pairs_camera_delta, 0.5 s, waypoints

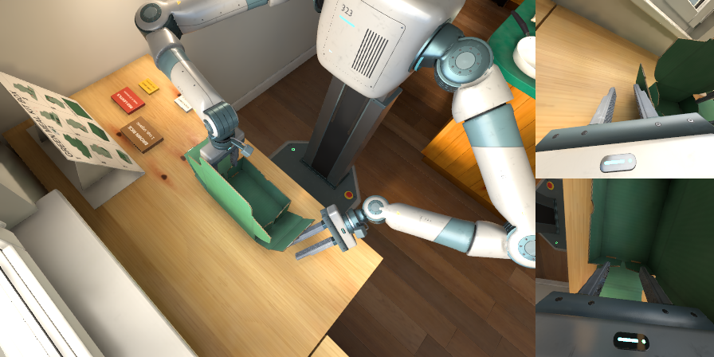R -138 -28 1017, -8 46 89, -67 63 -39, 69. L 81 207 935, -86 47 22, -52 -80 -31, 42. Base. Camera 983, 9 -46 -88

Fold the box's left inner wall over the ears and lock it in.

R: position x=+0 y=+3 z=+8 rotation rx=+0.3 ry=+0.3 rz=-0.2 grip=+1 | L: position x=-54 y=-50 z=+3 rotation rx=-0.3 ry=-3.4 rz=-0.2 grip=+26 | base forward=+0 left=+0 turn_left=+0.0
